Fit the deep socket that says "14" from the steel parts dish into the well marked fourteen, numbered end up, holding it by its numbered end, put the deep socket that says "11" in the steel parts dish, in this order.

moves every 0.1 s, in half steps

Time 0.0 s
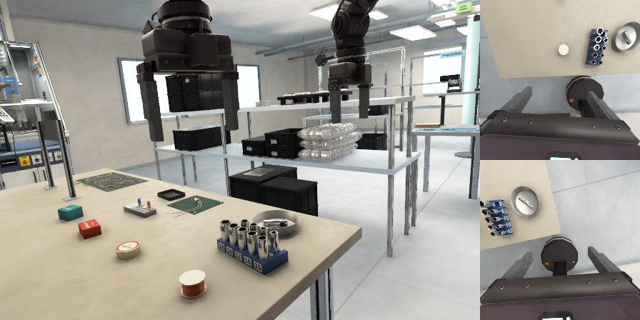C511 R563518428500600500578500563110e636433430 L481512351500600500578500562110e519423287

R503498500 L503498500
R503502500 L503502500
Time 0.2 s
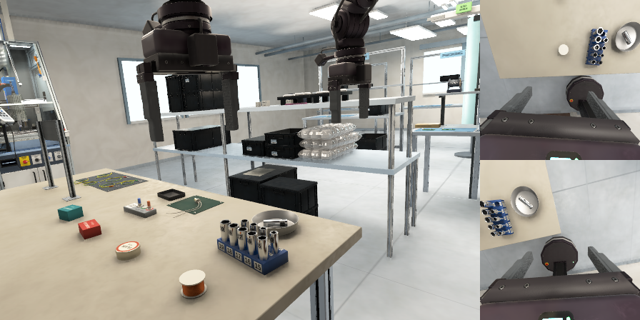C511 R563518428500600500578500563110e636433430 L481512351500600500578500562110e519423287

R503514500e496516499 L503512500e498514509
R503528500e496530499 L504524498e500530507
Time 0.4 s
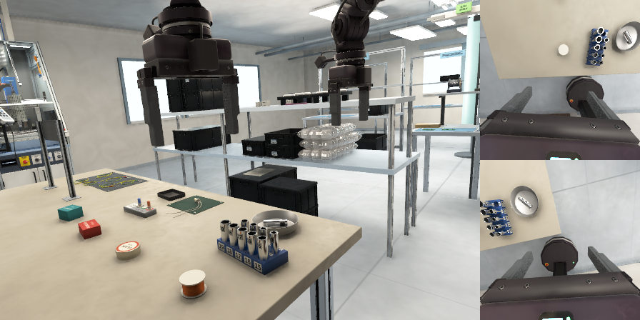C511 R563521428500600500578500563110e636435430 L481515351500600500578500562110e519424287

R506538499e496542499 L504536498e498540506
R503544500e496546502 L503546500e497544508
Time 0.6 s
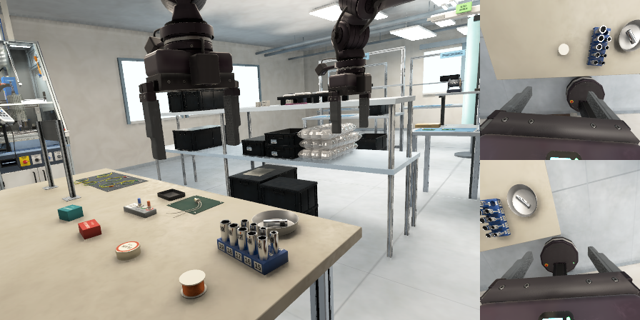C511 R563525428500600500578500563110e636439430 L481519351500600500578500562110e519428287

R503548500e494548501 L503548500e496544509
R503544500e496544499 L503542500e497542508
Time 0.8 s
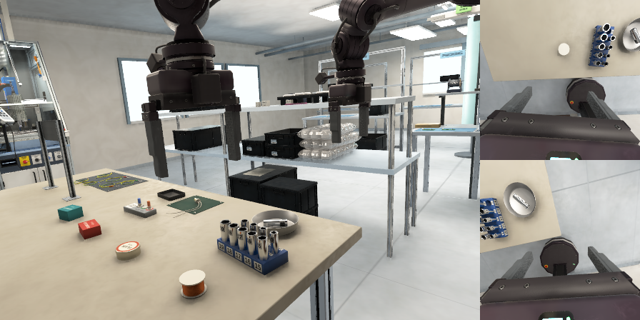C511 R563531428500600500578500563110e636444430 L481525351501600500578500562110e519433287

R504538498e496542499 L504538498e498540506
R504536498e496542499 L504536498e498540506
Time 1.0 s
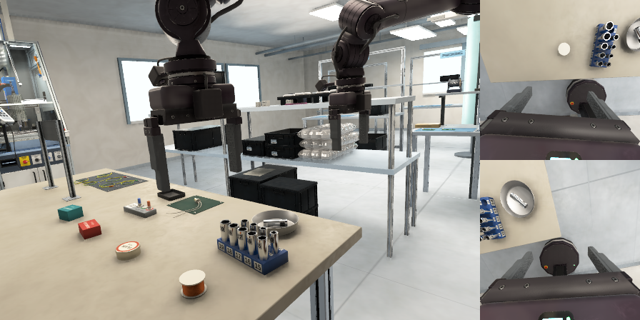C511 R563535428500600500578500563110e636449430 L481529351500600500578500562110e519438287

R506538499e496542499 L503536500e498540509
R503538500e496540499 L503536500e498540509
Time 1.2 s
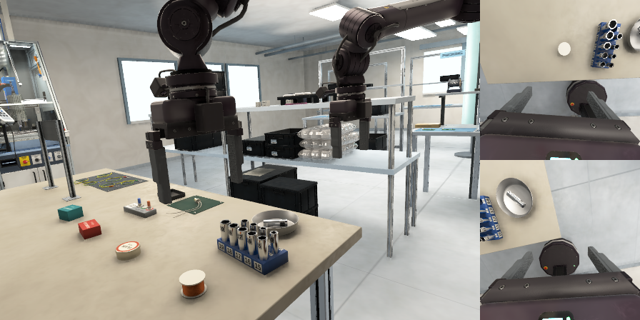C511 R563540428500600500578500563110e636453430 L481534351500600500578500562110e519442287

R503540500e496540499 L503538500e498540509
R503540500e496542499 L503538500e500540507
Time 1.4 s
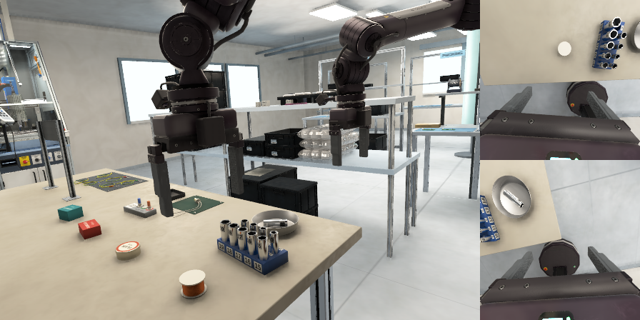C511 R563544428500600500578500563110e636457430 L481538351500600500578500562110e519447287

R503538500e496542499 L504538498e500540507
R503536500e496542499 L504536498e498540506
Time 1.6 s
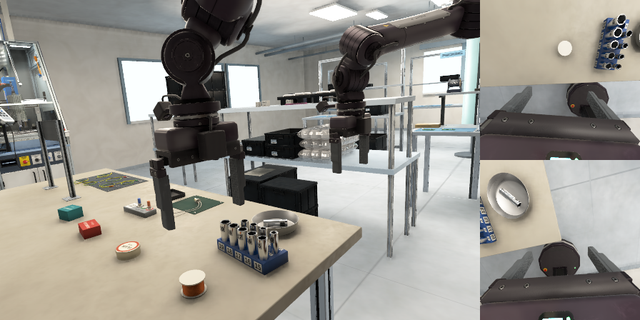C511 R563549428500600500578500563110e636462430 L481543351500600500578500562110e519451287

R503532500e497538498 L503532500e500538507
R503524500e498532496 L503522500e502534507
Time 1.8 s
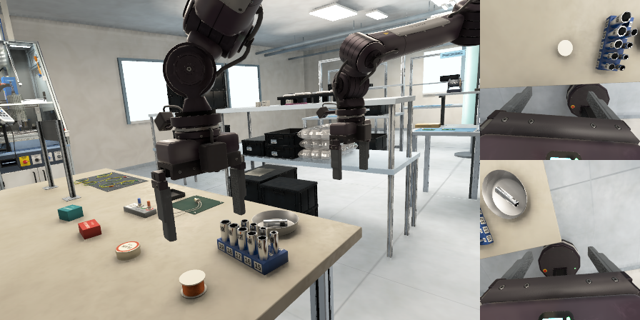C511 R563552428500600500578500563110e636466430 L481547351500600500578500562110e519455287

Re498518496 L503508500
hold
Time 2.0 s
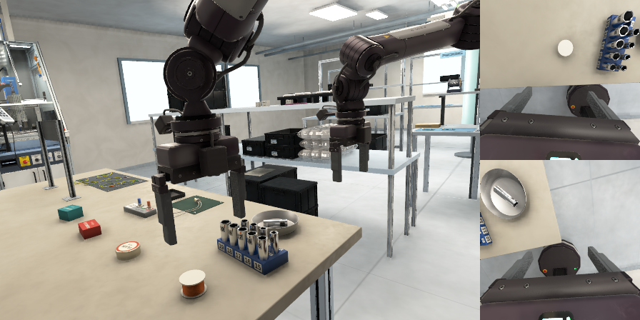C511 R563553428500600500578500563110e636468430 L481547351500600500578500562110e519458287

hold
hold
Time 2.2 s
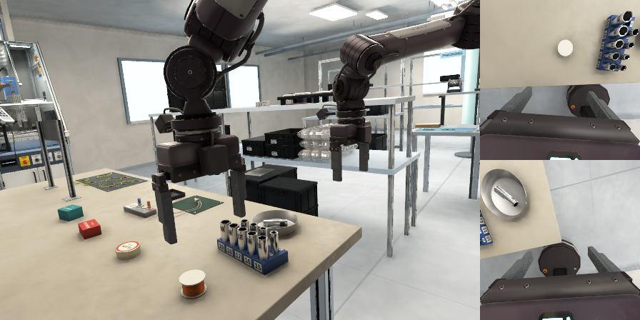C511 R563553428500600500578500563110e636468429 L481547351500600500578500562110e519458287

R503502500
R503502500500500500460 L503500500
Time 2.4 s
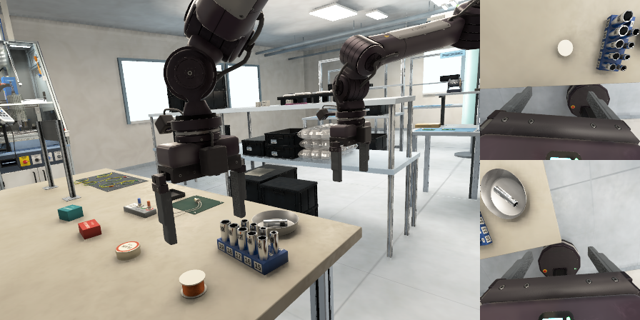C511 R563553428500600500578500563110e636468429 L481547351500600500578500562110e519458287

R487506501500496503460
R466512502501490508460
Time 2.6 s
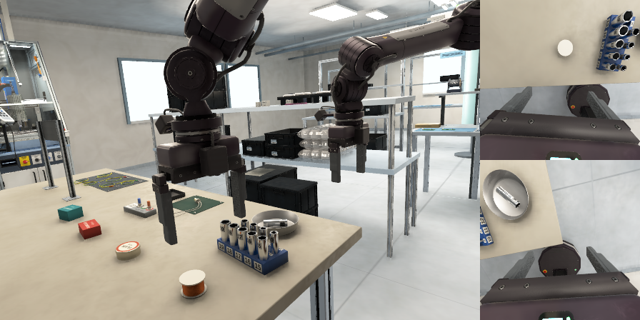C511 R560554428498600500576501564097e635469429 L481547351500600500578500562110e519458287

R442524505504474518460
R422532507509456529460
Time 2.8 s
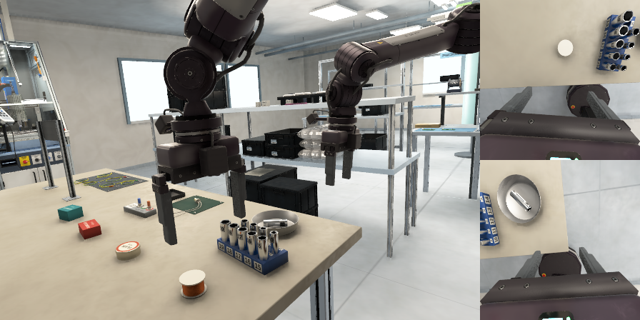C511 R552557429490600501567506574069e633471429 L481547351500600500578500562110e519458287

R411536506514448535466
R406536506517446537500e484528505
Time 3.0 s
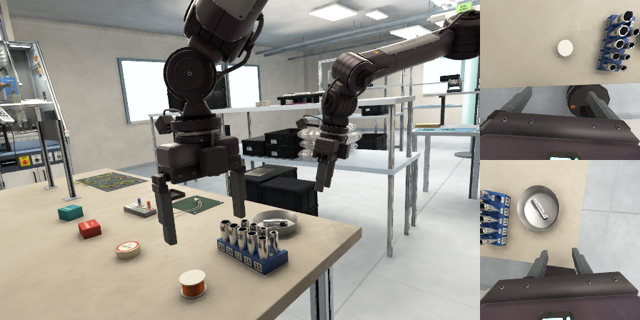C511 R542561430477597503550509586042e632474430 L481547351500600500578500562110e519458287

R404536506522444538500e480528503
R405536507526446536500e479534502
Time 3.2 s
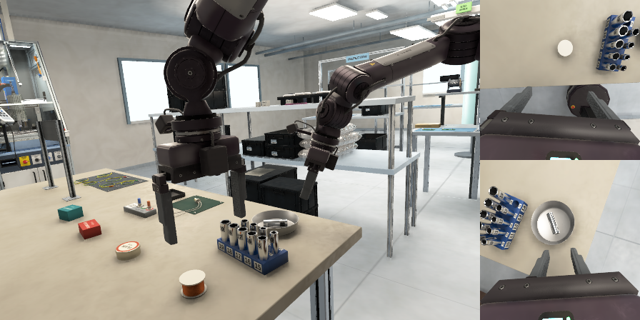C511 R531566430463593505529507595042e630476430 L481547351500600500578500562110e519457287

R418532507523460529500e472536497
R435524504515474521500e469532492
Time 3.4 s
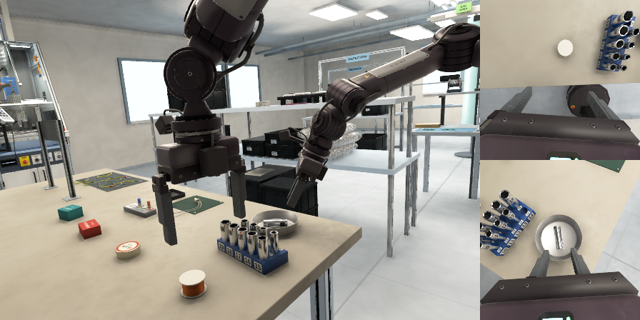C511 R522569431453588506516502599042e627480430 L481547351500600500578500562110e519458287

R463512503509486512500
R489502502504496505500
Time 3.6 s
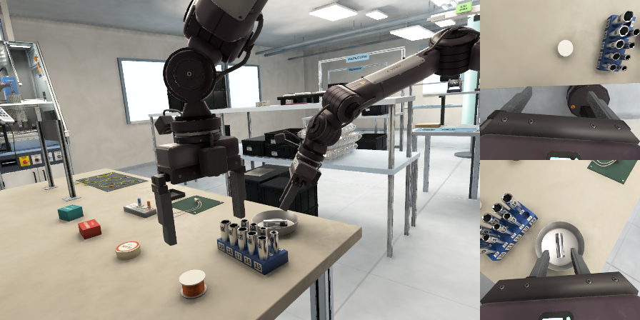C511 R519570431451587506512500599042e624482429 L481547351500600500578500562110e519458287

hold
hold
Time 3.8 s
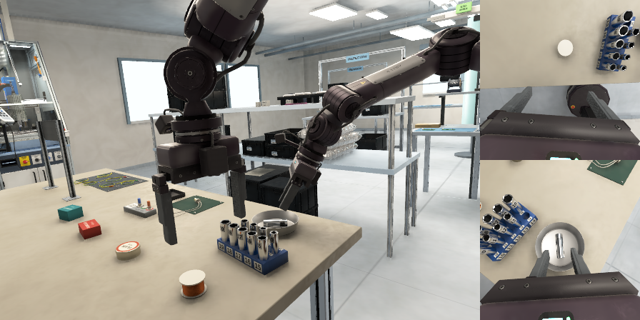C511 R519570431450587506512500599042e624482429 L481547351500600500578500562110e519458287

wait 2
R504500498
hold
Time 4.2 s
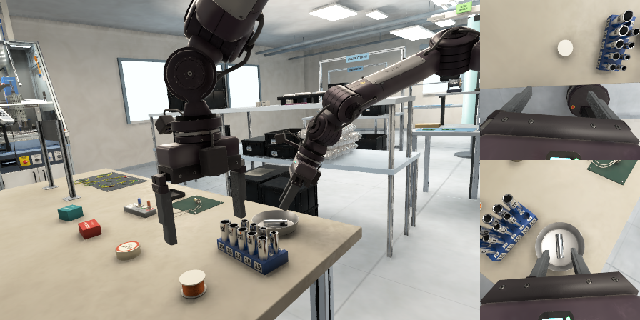C511 R519570431450587506512500599042e624482429 L481547351500600500578500562110e519458287

R506498499
hold
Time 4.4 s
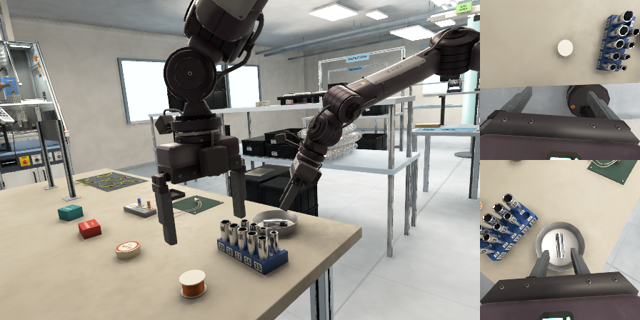C511 R519570431450587506512500599042e625482429 L481547351500600500578500562110e519458287

hold
R497518500500500500490
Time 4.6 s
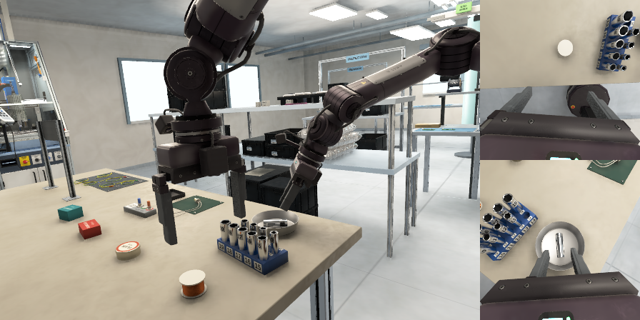C511 R519570431450586506512500599042e625482429 L481547351500600500578500562110e519458287

R494536501500502500500
R496544499
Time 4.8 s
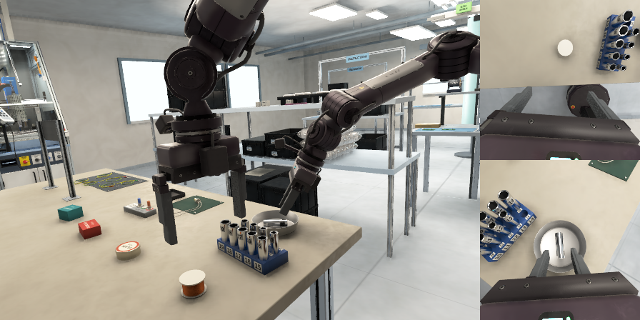C511 R518575431451587506513500599042e623485429 L481547351500600500578500562110e519458287

R498540499
R502532501
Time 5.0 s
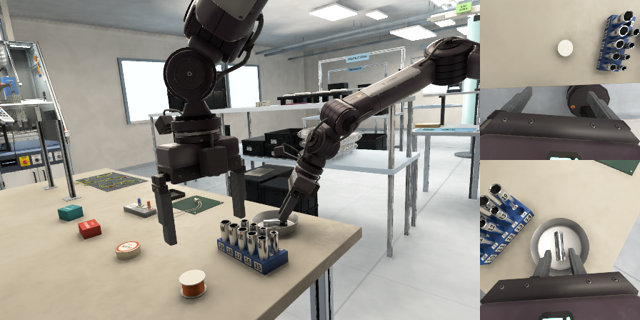C511 R518579431450587506513500599032e622488429 L481547351500600500578500562110e519458287

R503520500
R503508500
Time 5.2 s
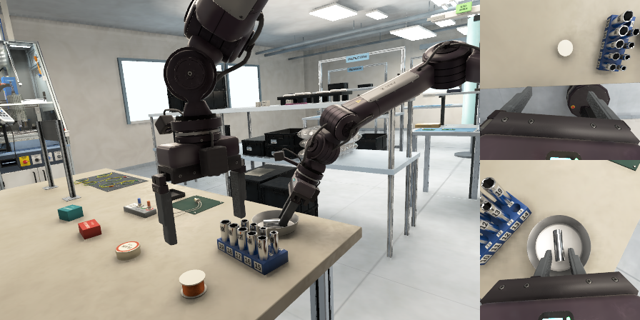C511 R518582431450587506513500599032e621490429 L481547351500600500578500562110e519458287

hold
hold
R503498500500500500468
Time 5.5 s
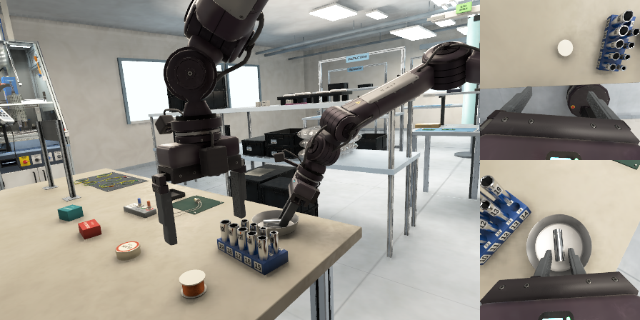C511 R518582431450587506513500599032e621490429 L481547351500600500578500562110e519458287

hold
hold
hold
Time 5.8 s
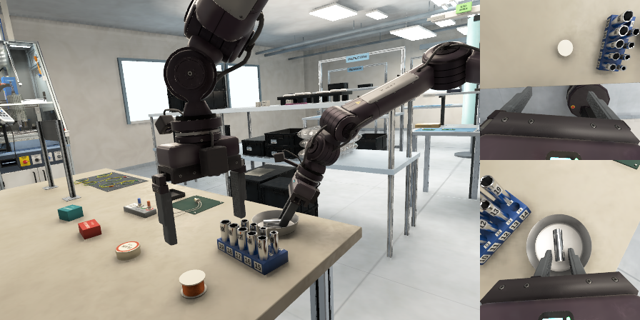C511 R518583431451587506513500599025e621490429 L481547351500600500578500562110e519458287

hold
hold
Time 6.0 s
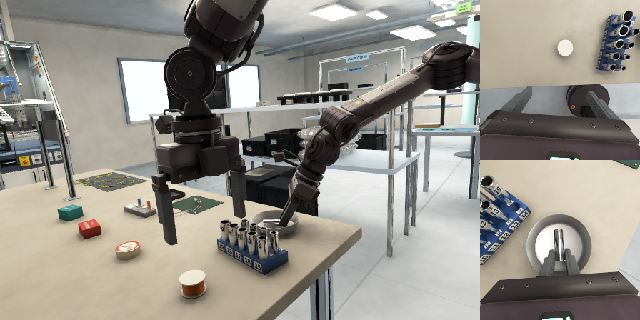C511 R518582431450587506513500599019e621490429 L481547351500600500578500562110e519458287

hold
hold
R501484498506486502500e496486495
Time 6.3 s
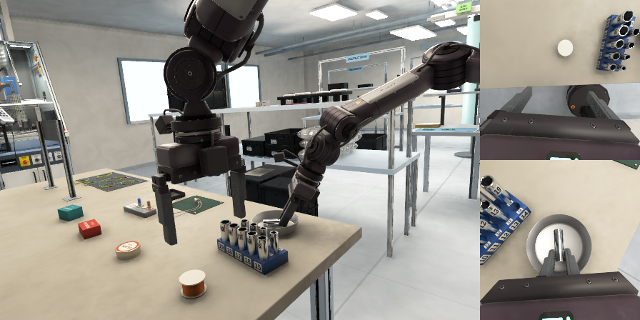C511 R518582431450587506511500599019e621490429 L481547351500600500578500562110e519458287

R497470500515468503500
R493468502525446506500
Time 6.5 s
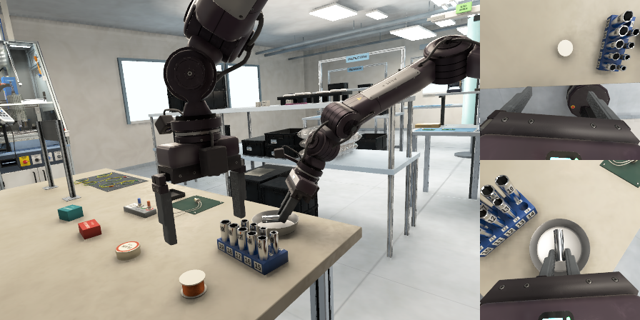C511 R517579431448585504495492600019e622487429 L481547351500600500578500562110e519458287

R489472502534428508500e506492502
R484474501539420511500e507508508
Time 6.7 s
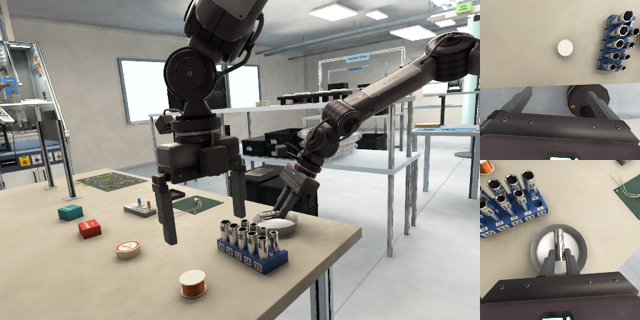C511 R515576432444583500467478592019e623485429 L481547351500600500578500562110e519458287

R482476501541420512500e505512506
R480478497544420515500e500510503
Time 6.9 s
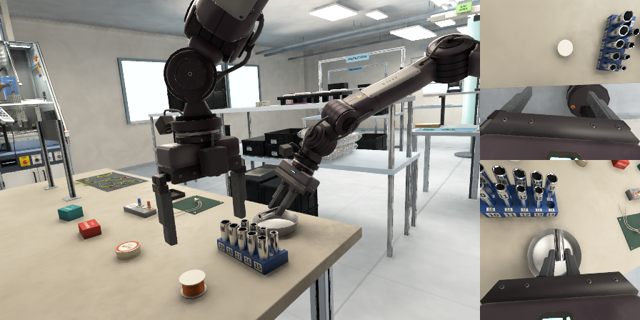C511 R512574432441581495443462573019e624486430 L481547351500600500578500562110e519458287

R476478495546420519500e494512501
R474480491547422520500e491514498
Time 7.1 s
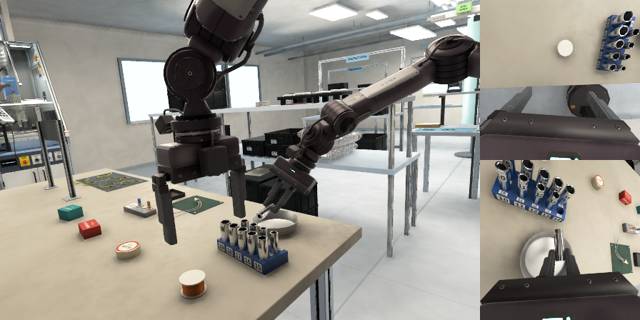C511 R509572431437577490428447544019e624487430 L481547351500600500578500562110e519458287

R473480490549424521500e486514495
R471480486551426525500e488516496
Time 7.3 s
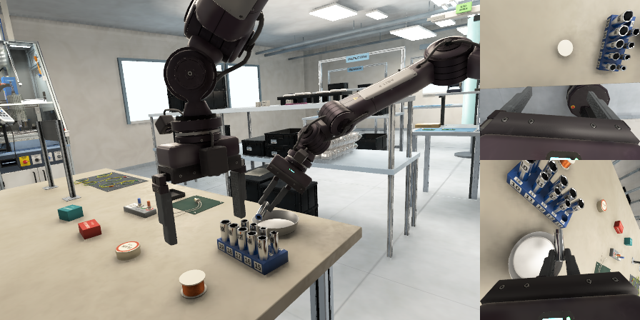C511 R506570430434574486425435511019e623487430 L481547351500600500578500562110e519458287

R472480484553428526500e488518496
R471480481553428529500e488522496
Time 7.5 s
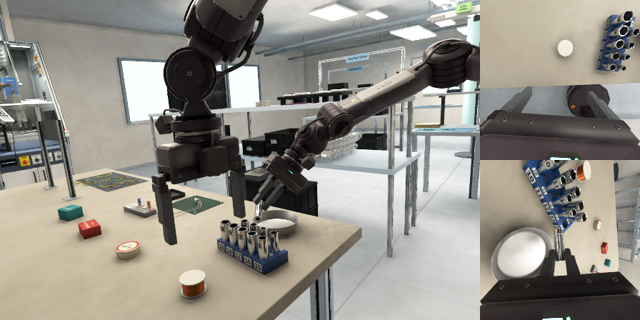C511 R502568428431570482434429477019e622489429 L481547351500600500578500562110e519458287

R473482480555430530500e483520493
R472486477556432531500e483520490
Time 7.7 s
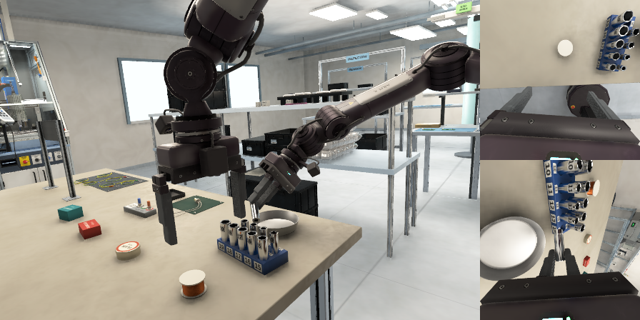C511 R499566425429566477452431446019e621490429 L481547351500600500578500562110e519458287

R473486475557434534500e486524492
R477486473557436537500e483524493
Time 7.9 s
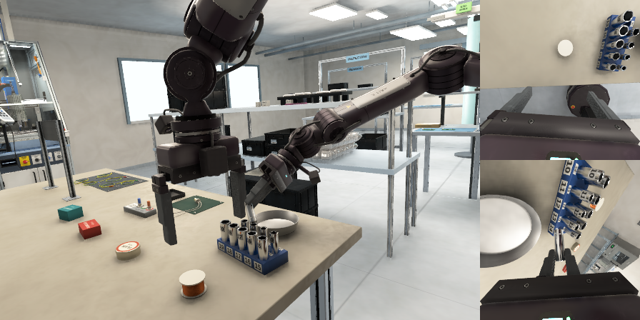C511 R495565423426562473478440423019e619492428 L481547351500600500578500562110e519458287

R480490473559438538500e484524491
R481494471560440539500e486530492
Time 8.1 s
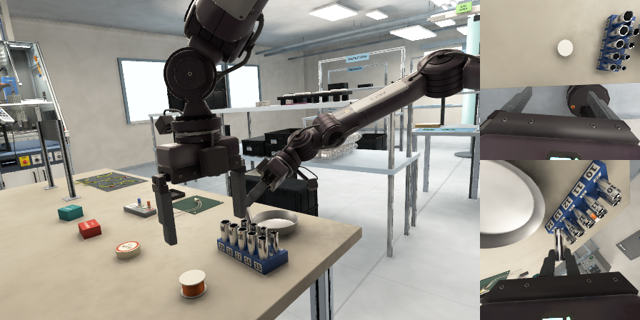C511 R493564420424557469506459409019e618494427 L481547351500600500578500562110e519458287

R481498471559446541500e483534493
R481504469548456536500e482534487
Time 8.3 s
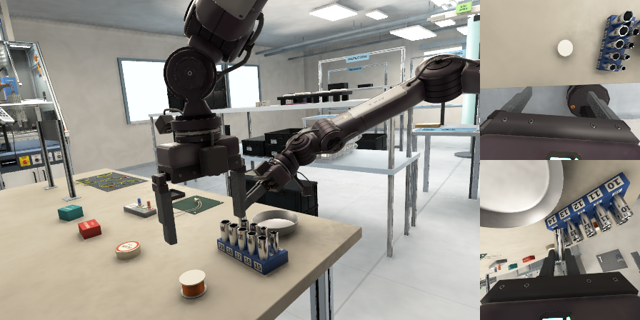C511 R490564416422553465529481406019e616497427 L481547351500600500578500562110e519457287

R483508470537468527500e481534486
R491506481521482515500
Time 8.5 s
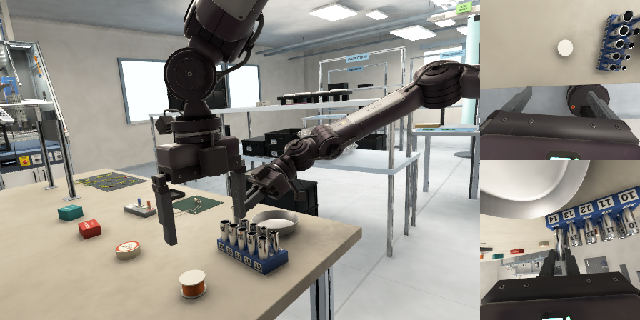C511 R488566413422550463540495409019e615500425 L481547351500600500578500562110e519458287

hold
R504496501
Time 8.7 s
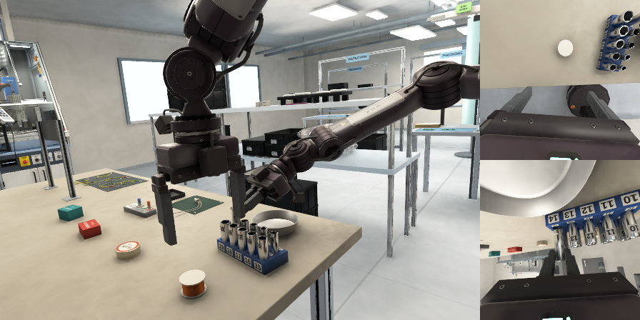C511 R488566413422550463541497409019e614501425 L481547351500600500578500562110e519458287

hold
hold
R503498500
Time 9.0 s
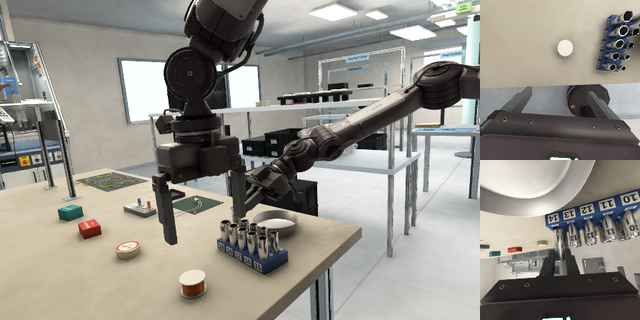C511 R488566413422550463541496409019e614501425 L481547351500600500578500562110e519458287

R503500500
R503504500
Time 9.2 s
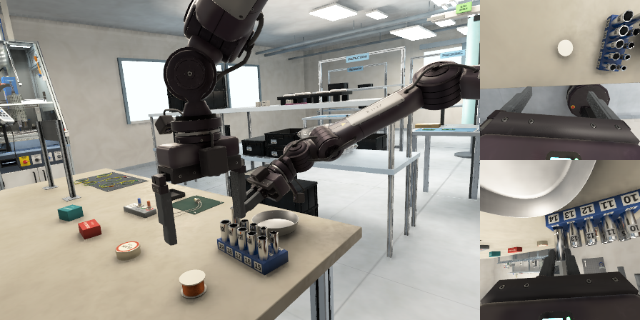C511 R488566413422550463541496409019e614501425 L481547351500600500578500562110e519458287

R503508500
R503510500
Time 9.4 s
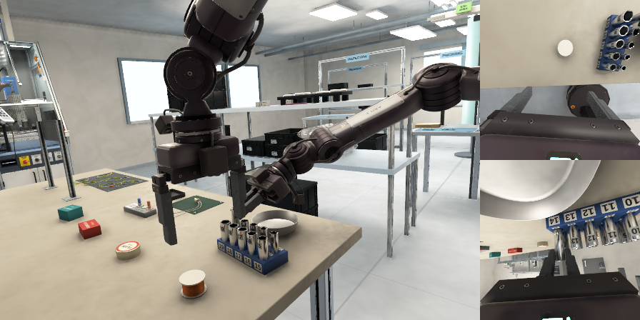C511 R488567413422550463541496409019e614502425 L481547351500600500578500562110e519458287

R503508500
R503510500
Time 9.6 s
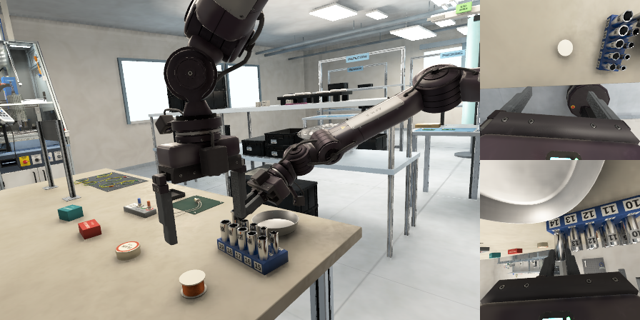C511 R488568413422550463541496409019e614503424 L481547351500600500578500562110e519458287

R501510498
R503508500
